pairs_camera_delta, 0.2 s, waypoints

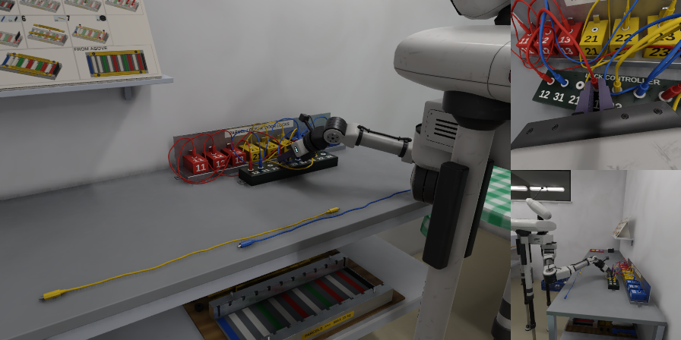R 92 -43 1360, -65 34 68, 62 -27 73, 11. Base. Camera 511, 0 -93 -36

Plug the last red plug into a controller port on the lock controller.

position x=-1 y=+15 z=+7 rotation rx=-0.9 ry=+0.4 rz=-0.8 grip=-11
